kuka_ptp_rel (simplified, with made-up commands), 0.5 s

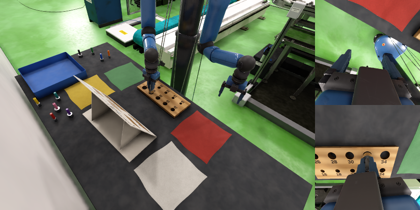R joints -36 1 101 0 -102 41, 376 -2 76, 0 0 -100, -9 -100 0, 13. L joints 53 -10 121 0 -111 -53, 250 440 122, 0 0 -100, 0 -100 0, 94. Torso joints 815. Base. Camera 1034 413 786, -58 -32 -75, -51 86 3

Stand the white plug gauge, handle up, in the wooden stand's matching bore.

R: PTP_REL {A1 0.06, A2 -0.04, A3 -1.57, A4 0.00, A5 1.61, A6 -0.06}
R: GRIP(0.0)
